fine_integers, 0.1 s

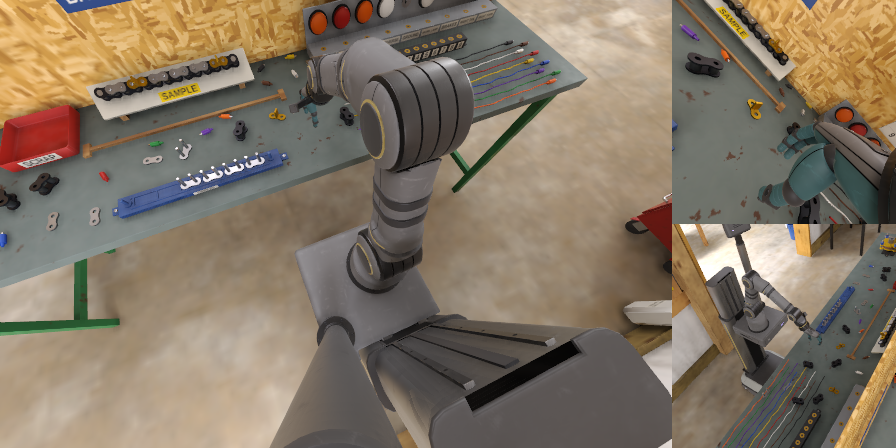R 514 3 79, -1 1 -100, 100 -2 -1, 47, tips 13 9 105, 20 69 106, 6 69 105. Base. Camera -9 138 579, 34 -14 -93, -37 -93 0
51371,348,7898,-22285,-21948,-39,4721,1278,939,10469,2042,6944,10571,576,6897,10521,0,0,0

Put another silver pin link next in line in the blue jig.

50436,-7984,7882,-25874,-17659,48,4736,1208,913,10470,2048,6952,10569,580,6898,10522,5,12,1
